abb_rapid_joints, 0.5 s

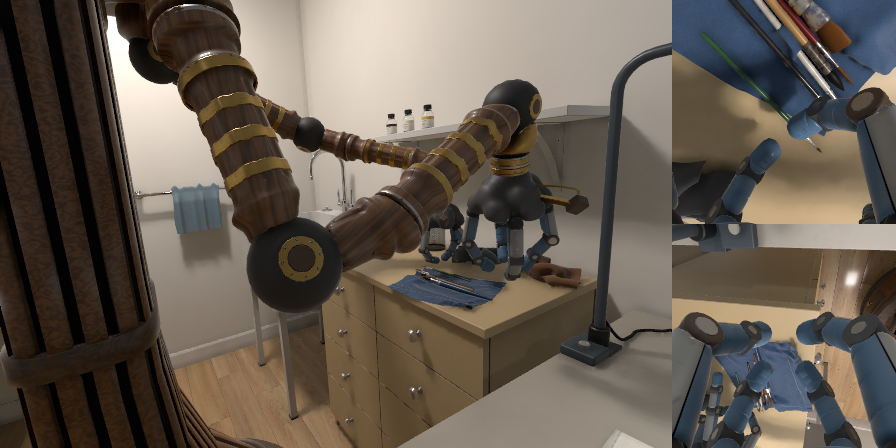R joints 85 24 -73 116 35 -108 -130, 575 -403 284, 21 14 -97, -69 72 -5, 40, tips 0 -30 179, 30 0 179, 0 30 178, -30 0 179. L joints 3 63 -90 57 67 -76 60, 733 -89 182, -1 0 -100, -100 -6 0, 16, tips 0 18 163, 146 0 158, 0 -18 162, -145 0 158. Torso joints 463. Base. Camera 0 -781 494, 48 86 -18, 86 -50 -7
T_ROB_R: MoveAbsJ [85.2,23.6,-73.2,116.1,34.5,-107.7,-129.9], vmax, fine, tool0;
T_ROB_R: g_MoveTo 40.2;
T_ROB_R: Set_thumb [0.0,-29.7,179.0];
T_ROB_R: Set_index [29.9,-0.3,178.8];
T_ROB_R: Set_middle [0.4,30.2,178.4];
T_ROB_R: Set_ring [-29.9,-0.2,178.7];
T_ROB_L: MoveAbsJ [3.4,63.1,-90.3,57.2,67.1,-75.6,60.3], vmax, fine, tool0;
T_ROB_L: g_MoveTo 16.4;
T_ROB_L: Set_thumb [0.0,17.9,162.7];
T_ROB_L: Set_index [145.7,0.0,157.9];
T_ROB_L: Set_middle [0.3,-18.1,162.4];
T_ROB_L: Set_ring [-145.4,-0.4,157.9];
Set_torso [463.3];
Set_base [0.0,0.0,0.0];

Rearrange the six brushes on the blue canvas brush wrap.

T_ROB_R: g_MoveTo 40.1;
T_ROB_R: Set_thumb [0.0,-30.4,178.8];
T_ROB_R: Set_index [29.8,-0.3,178.8];
T_ROB_R: Set_middle [0.4,30.0,178.4];
T_ROB_R: Set_ring [-30.1,-0.2,178.5];
T_ROB_L: MoveAbsJ [3.3,62.8,-90.3,56.5,66.7,-75.0,60.0], vmax, fine, tool0;
T_ROB_L: g_MoveTo 16.8;
T_ROB_L: Set_thumb [0.0,18.1,162.9];
T_ROB_L: Set_index [145.6,0.0,157.8];
T_ROB_L: Set_middle [0.3,-18.4,162.6];
T_ROB_L: Set_ring [-145.7,-0.4,157.6];
Set_base [0.2,-0.1,0.0];
